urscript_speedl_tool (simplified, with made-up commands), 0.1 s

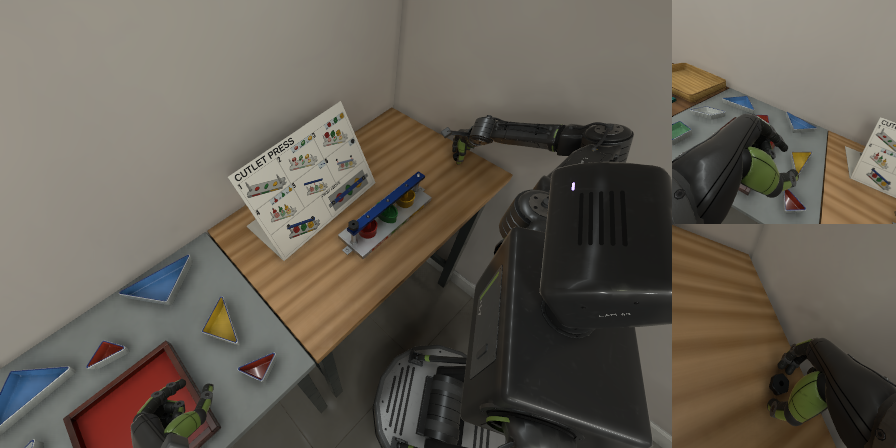R 382 865 898, -2 100 1, 10 0 100, 45, tips 15 17 124, 24 77 125, 6 77 125, -10 40 66, -21 40 59. L -260 563 94, 11 64 76, 99 1 -15, 18, tips 15 -24 124, 15 -70 126, 7 -44 74, -10 -40 66, -21 -39 59. Base. Camera 886, -5 81 58, 100 6 0

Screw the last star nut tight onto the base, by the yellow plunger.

right: speedl(in_tool([0.000, 0.000, 0.000, 0.00, 0.00, 0.00]), a=5)
right: rq_move(158)
right: set_thumb([0.000, 0.000, 0.000])
right: set_index([0.000, 0.000, 0.000])
right: set_middle([0.000, 0.000, 0.000])
right: set_ring([0.000, 0.000, 0.000])
right: set_little([0.000, 0.000, 0.000])
left: speedl(in_tool([0.000, 0.000, 0.000, 0.00, 0.00, 0.00]), a=5)
left: rq_move(209)
left: set_thumb([0.000, 0.000, 0.000])
left: set_index([0.000, 0.000, 0.000])
left: set_middle([0.000, 0.000, 0.000])
left: set_ring([0.000, 0.000, 0.000])
left: set_little([0.000, 0.000, 0.000])
set_base([0.000, 0.000, 0.00])
